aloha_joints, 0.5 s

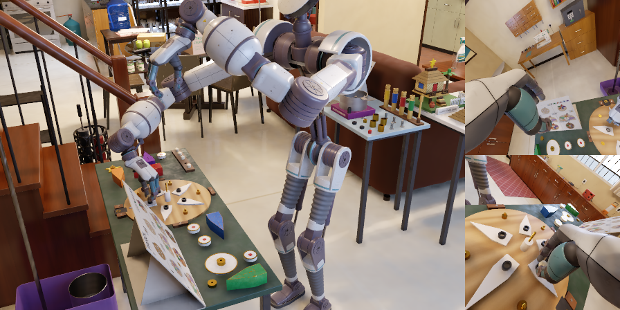R joints 67 46 -70 77 105 -71 -82, 672 -251 853, 0 -2 -100, -19 98 -2, 10, tips 21 41 153, 30 71 155, 6 74 154. L joints 100 26 -58 103 58 -108 62, 694 6 1371, -1 0 -100, -100 0 1, 50, tips 22 -23 153, 30 -93 155, 6 -93 154. Torso joints 547. Camera 1436 1262 1819, -56 -70 -43, -77 64 -3
[1.744, 0.447, -1.012, 1.794, 1.011, -1.879, 1.086, 0.42, 0.022, -0.023, 0.153, 0.030, -0.093, 0.155, 0.006, -0.093, 0.154, 1.178, 0.811, -1.222, 1.352, 1.834, -1.244, -1.422, 0.09, 0.021, 0.041, 0.153, 0.030, 0.071, 0.155, 0.006, 0.074, 0.154, 0.547]

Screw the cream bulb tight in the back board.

[1.746, 0.447, -1.012, 1.794, 1.011, -1.881, 1.086, 0.43, 0.022, -0.022, 0.154, 0.030, -0.094, 0.155, 0.006, -0.093, 0.155, 1.099, 0.975, -1.243, 1.643, 1.478, -0.748, -0.495, 0.00, 0.022, 0.052, 0.150, 0.030, 0.064, 0.152, 0.006, 0.071, 0.153, 0.547]
